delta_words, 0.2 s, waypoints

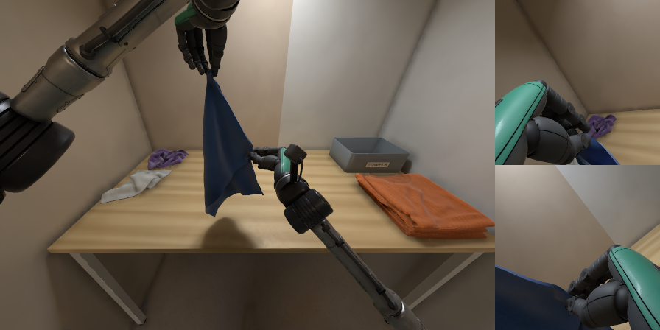R 18 211 408, -76 14 64, 62 -17 77, 0, tips 16 40 124, 22 50 126, 5 47 125, -13 47 122, -28 49 109. L -81 5 436, -12 86 50, 51 48 -72, 0, tips 17 -37 124, 22 -53 126, 3 -48 125, -11 -43 119, -28 -49 109. Base. Head 0 24. Camera 522, 0 52 86, 100 0 0

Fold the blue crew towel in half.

R right 13 up 10 away 1 tipaway 2 ccw 3 tipright 5t506541474i496474486m500489493r500500500l500501500 L left 13 down 6 near 3 tipaway 1 cw 1 tipright 4t505457475i495529485m502511493r500501499l500500500 B500500500
